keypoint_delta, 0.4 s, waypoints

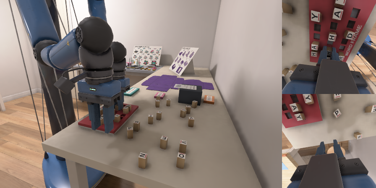R -100 207 342, 0 100 0, 94 0 -35, 30. L -96 253 574, 0 100 0, -94 0 35, 17. Base. Camera 289, 1 32 95, 100 -2 0

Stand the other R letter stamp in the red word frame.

R500499500 L500501500488501504512501495 B500500500
